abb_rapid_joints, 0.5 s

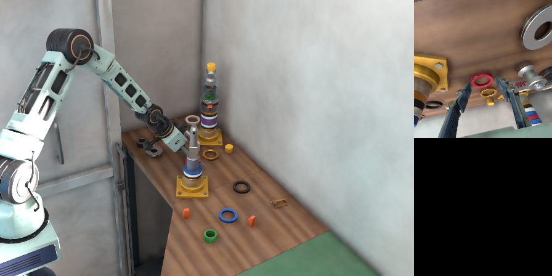R joints -36 47 -20 104 12 -1 14, 646 172 25, 57 0 -82, 0 100 0, 68. Torso joints 331. Base. Camera -77 -1026 1092, 45 69 -57, 85 -52 4
MoveAbsJ [-36.5,46.8,-20.2,104.2,12.3,-1.2,13.9], vmax, fine, tool0;
g_MoveTo 68.4;
Set_torso [331.1];
Set_base [0.0,0.0,0.0];

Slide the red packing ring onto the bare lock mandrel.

MoveAbsJ [-36.5,46.8,-20.3,104.2,12.3,-1.1,13.9], vmax, fine, tool0;
g_MoveTo 42.2;
Set_base [0.1,0.0,0.0];
